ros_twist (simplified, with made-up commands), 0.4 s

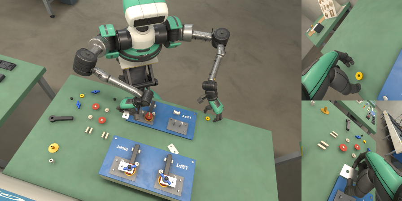R 463 -204 90, 1 -1 -100, -57 -82 0, 19, tips 17 23 107, 17 69 108, 6 45 63, -10 43 56, -22 42 51. L 601 294 45, 1 -1 -100, -90 -44 0, 57, tips 15 -11 124, 24 -83 125, 6 -83 125, -10 -40 66, -22 -40 59. Base. Camera 921 -288 990, -47 23 -85, 32 95 8

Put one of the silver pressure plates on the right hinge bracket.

right_twist: {linear: {x: 0.010, y: 0.078, z: 0.022}, angular: {x: 0.00, y: 0.00, z: 1.02}}
right_gripper: {position: 0.004}
right_thumb: {thumb_x: 0.000, thumb_y: 0.000, thumb_z: 0.000}
right_index: {index_x: 0.000, index_y: 0.000, index_z: 0.000}
right_middle: {middle_x: 0.000, middle_y: 0.000, middle_z: 0.000}
right_ring: {ring_x: 0.000, ring_y: 0.000, ring_z: 0.000}
right_little: {little_x: 0.000, little_y: 0.000, little_z: 0.000}
left_twist: {linear: {x: 0.000, y: 0.000, z: 0.000}, angular: {x: 0.00, y: 0.00, z: 0.00}}
left_gripper: {position: 0.058}
left_thumb: {thumb_x: 0.000, thumb_y: 0.000, thumb_z: 0.000}
left_index: {index_x: 0.000, index_y: 0.000, index_z: 0.000}
left_middle: {middle_x: 0.000, middle_y: 0.000, middle_z: 0.000}
left_ring: {ring_x: 0.000, ring_y: 0.000, ring_z: 0.000}
left_little: {little_x: 0.000, little_y: 0.000, little_z: 0.000}
cmd_vel: {linear: {x: 0.000, y: 0.000}, angular: {z: 0.000}}
